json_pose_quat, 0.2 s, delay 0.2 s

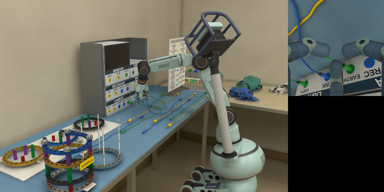R 504 175 69, 23 -19 -95, 93 35 15, 19, tips 0 -18 133, 15 9 132, -15 9 133. Base. Camera -363 1648 606, 47 -84 -28, -87 -49 0
{"arm": {"position": [0.504, 0.175, 0.069], "rotation": [0.151, 0.571, 0.807, -0.013], "gripper": 0.019, "thumb": [0.000, -0.018, 0.133], "index": [0.015, 0.009, 0.132], "middle": [-0.015, 0.009, 0.133]}, "base": [0.000, 0.000, 0.000]}

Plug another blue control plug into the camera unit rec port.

{"arm": {"position": [0.474, 0.232, 0.072], "rotation": [0.107, 0.321, 0.929, -0.151], "index": [0.014, 0.009, 0.133]}}
